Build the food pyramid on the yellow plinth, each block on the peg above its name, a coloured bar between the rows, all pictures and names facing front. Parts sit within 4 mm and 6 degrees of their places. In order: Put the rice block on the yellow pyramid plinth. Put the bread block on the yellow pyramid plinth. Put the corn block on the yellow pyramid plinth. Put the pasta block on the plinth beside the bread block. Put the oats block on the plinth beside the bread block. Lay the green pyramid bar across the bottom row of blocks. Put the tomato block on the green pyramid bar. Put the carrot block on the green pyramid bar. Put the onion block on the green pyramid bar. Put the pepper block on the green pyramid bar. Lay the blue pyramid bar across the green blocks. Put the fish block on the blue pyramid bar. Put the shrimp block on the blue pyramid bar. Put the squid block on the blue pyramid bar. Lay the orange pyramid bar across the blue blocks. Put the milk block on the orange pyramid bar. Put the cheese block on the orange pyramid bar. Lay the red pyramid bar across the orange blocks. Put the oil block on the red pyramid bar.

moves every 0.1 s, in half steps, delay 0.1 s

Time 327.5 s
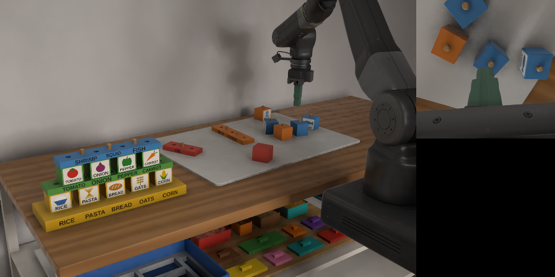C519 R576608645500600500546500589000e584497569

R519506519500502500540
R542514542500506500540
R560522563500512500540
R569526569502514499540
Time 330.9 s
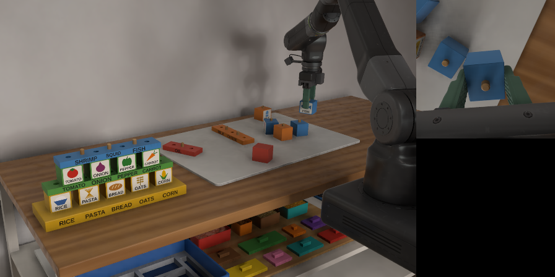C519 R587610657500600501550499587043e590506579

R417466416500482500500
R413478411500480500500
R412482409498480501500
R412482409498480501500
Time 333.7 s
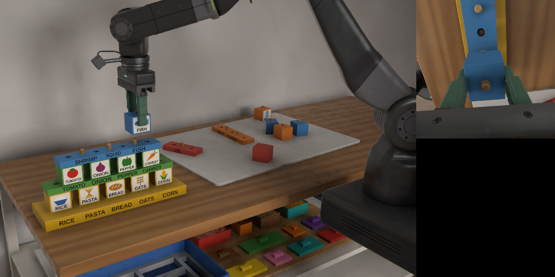C519 R456587525500600500445500583043e539490502

R498502494500500500500
hold
hold
R503498501
hold
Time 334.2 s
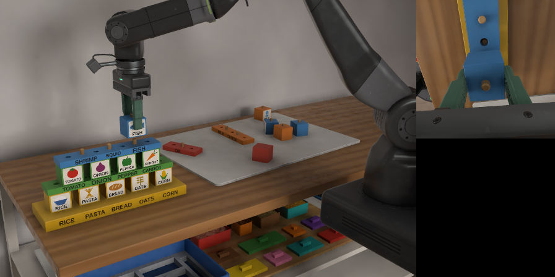C519 R455588524500600500444500583043e537491501

R504498502
R507498503
hold
hold
hold
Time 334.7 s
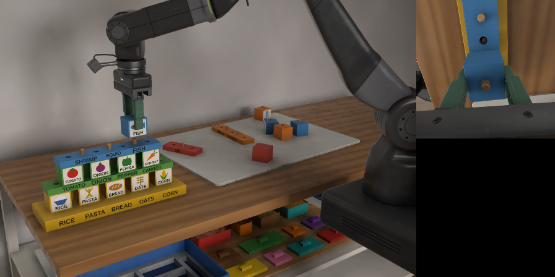C519 R455588524500600500444500583043e537491501

R503504501
R503510501
R503514498
R503514498
R503512501
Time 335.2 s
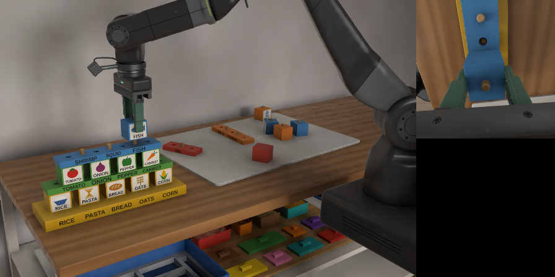C519 R455591524500600500444500583043e536492501

R503512501
R503510501
R502508499
hold
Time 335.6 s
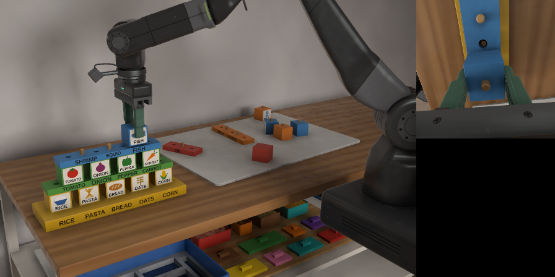C519 R455594524500600500444500583043e535493501

R504500499
hold
hold
R502498499500500500517
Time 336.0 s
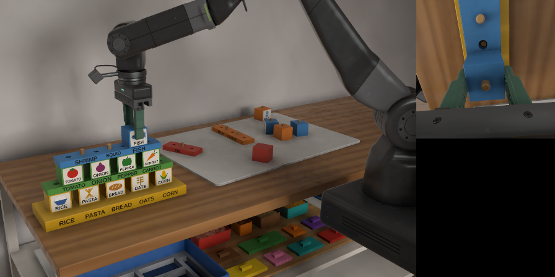C519 R455595524500600500444500583043e535493501

hold
hold
hold
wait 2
R504494499
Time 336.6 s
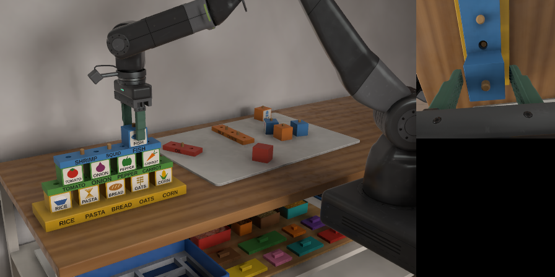C519 R455595524500600500444500583060e535493501

R506470501
R510442508500502500500
R532430531501510502500
R559436554500520500500
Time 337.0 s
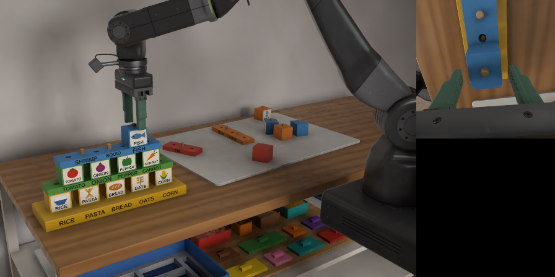C519 R457586526500600500446500584060e537491502

R579464573500526500500
R587498582500530500500
R589518585500534500500
R588524584500536500500
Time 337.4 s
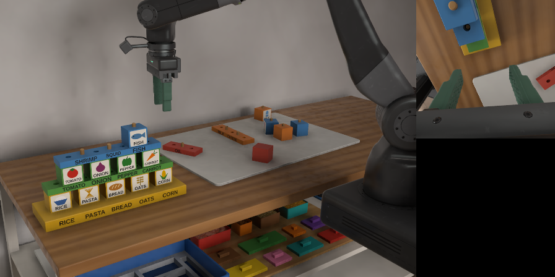C519 R474581542500600500464500593060e549483507

R588524584502536499500
R588524584502538499500
R588524584500538500500
R588524584500540500500
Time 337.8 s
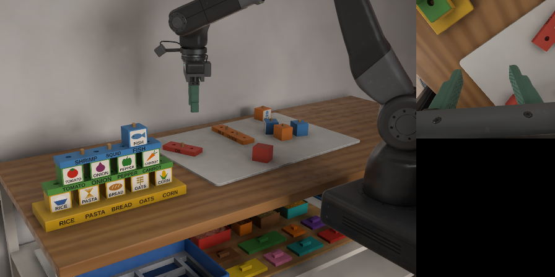C519 R493587561500600500492500600060e557479515

R588524584500540500500
R588524584502540499500
R588524584502542499500
R587524582500542500500
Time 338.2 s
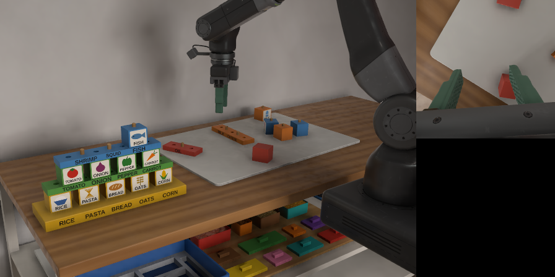C519 R512593580500600500523500597060e563479524

R587524582500540500500
R587524582502540499500
R585524583502540499500
R586522585502540499500
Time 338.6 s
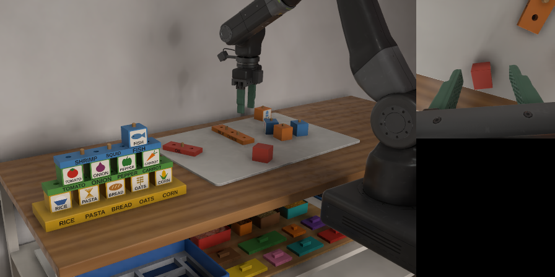C519 R531599598500600500553500585060e567481535

R588524584502540499500
R587524582500540500500
R587524582500538500500
R587526582502536499500
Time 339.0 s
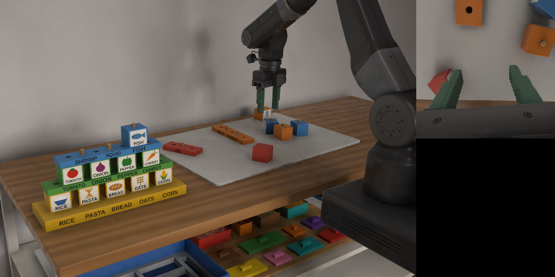C519 R550604617500600500576501565060e572485548

R584526581502534499500
R584526581502532499500
R582528578502528499500
R575528571500524500500
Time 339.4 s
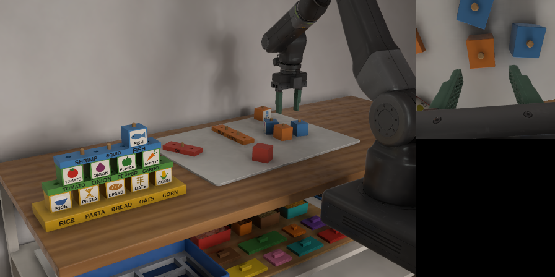C519 R569611635500600500590500543060e579493562

R557526554500518500500
R538524533502510499500
R519514514
hold
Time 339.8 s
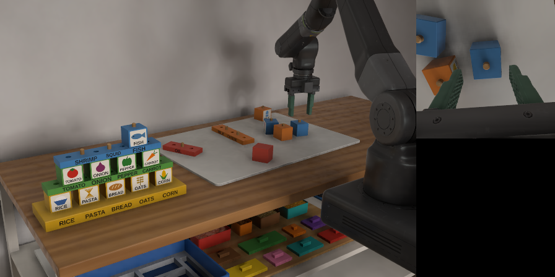C519 R580617646500600500594500533060e584500573

R499498498
hold
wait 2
R498498497
R497498495
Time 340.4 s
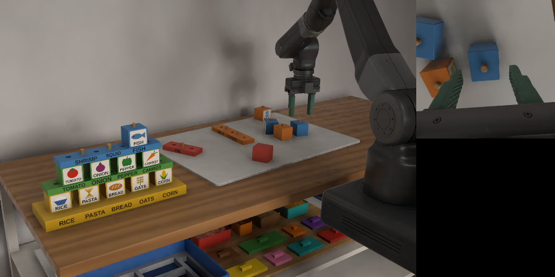C519 R580617647500600500594500533060e585501573

hold
R499498496
hold
hold
R499512498
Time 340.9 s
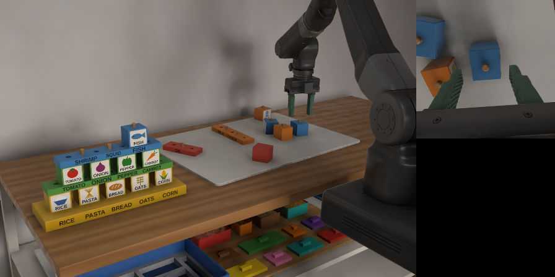C519 R580617646500600500594500533060e584501573

R501530497
R501542497
R501542497
R501534497
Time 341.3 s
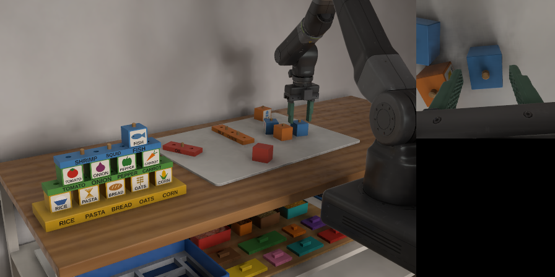C519 R580624646500600500594500533060e584504575

R499524498
R501512497
hold
hold
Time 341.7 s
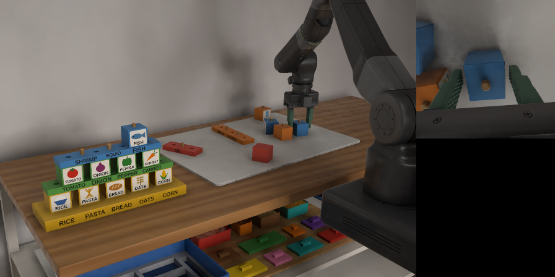C519 R580629646500600500594500533060e583507578

hold
R499498498500500500460
R499498498500500500460
R499498498500500500460
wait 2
R501498497500500500460
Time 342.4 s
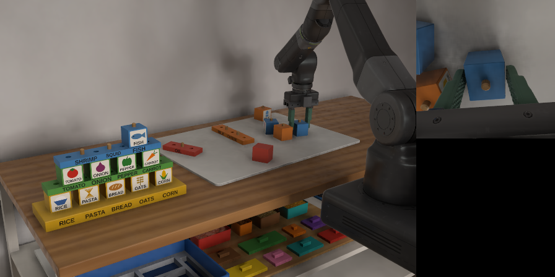C519 R580628646500600500594500533043e583507578

R501496497500500500490
R501478497500500500490
R498456497500500500490
R491436489500502500500
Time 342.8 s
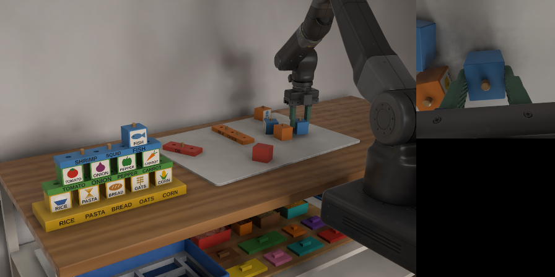C519 R580625646500600500594500533043e583506577

R480422480500504500500
R459418460500510500500
R439424439500514500500
R422442424500518500500
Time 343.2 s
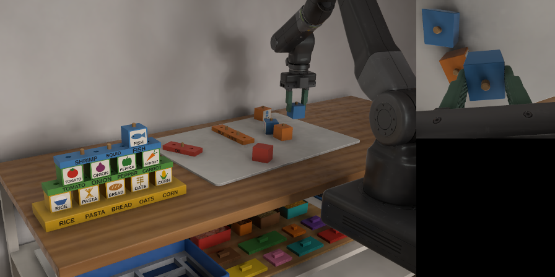C519 R573609640500600500596500528043e583496568

R412460416500520500500
R408470414500520500500
R407474413500522500500
R407476413498524501500
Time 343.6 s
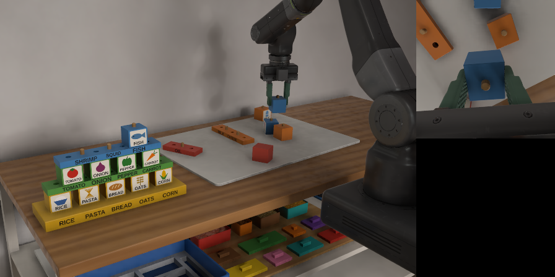C519 R554601622501600500599499513043e576487553

R409476411498524501500
R410476413498524501500
R407476413501524502500
R407476413501524502500
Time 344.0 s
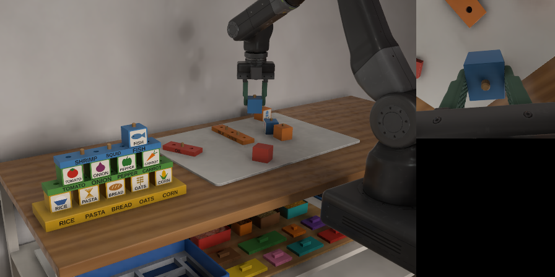C519 R533596603501600500600499494043e570482540

R410476413498526501500
R408474414498526501500
R408476414498526501500
R410476413500526500500
